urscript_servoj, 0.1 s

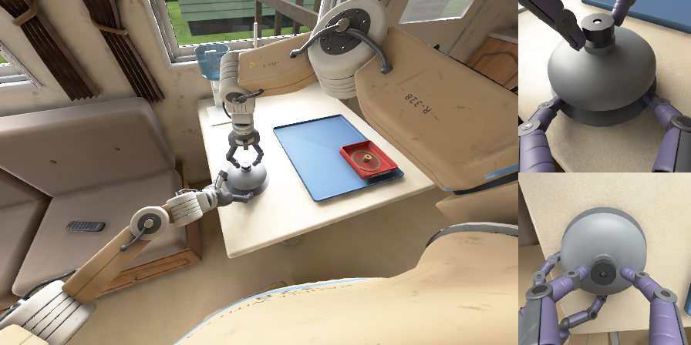R joints 108 -2 -130 62 -59 32 -102, 492 -139 823, 0 0 -100, -20 -98 0, 41, tips 0 -29 146, 0 28 147. L joints 39 7 -61 84 -26 -37 134, 458 -92 755, 47 -65 -60, -82 -57 -2, 102, tips 0 60 146, 0 -59 146. Torso joints 418. Base. Head -22 51. Camera 99 -28 1281, 58 -23 -78, -37 -93 0
servoj([1.8858, -0.0292, -2.2761, 1.0750, -1.0363, 0.5574, -1.7780]) # right
rq_move(173) # right
set_thumb([0.000, -0.029, 0.146]) # right
set_index([0.000, 0.028, 0.147]) # right
servoj([0.6892, 0.1250, -1.0586, 1.4711, -0.4521, -0.6484, 2.3344]) # left
rq_move(48) # left
set_thumb([0.000, 0.060, 0.146]) # left
set_index([0.000, -0.059, 0.146]) # left
set_torso([0.418])
set_base([0.000, 0.000, 0.0000])
set_head([-0.3819, 0.8913])

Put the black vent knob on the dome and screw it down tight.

servoj([1.8901, -0.0321, -2.2851, 1.0739, -1.0279, 0.5691, -2.2214]) # right
set_thumb([0.000, -0.028, 0.146]) # right
set_index([0.000, 0.028, 0.146]) # right
servoj([0.6871, 0.1208, -1.0502, 1.4429, -0.4743, -0.6351, 2.3497]) # left
rq_move(56) # left
set_thumb([0.000, 0.058, 0.146]) # left
set_index([0.000, -0.056, 0.147]) # left
set_torso([0.417])
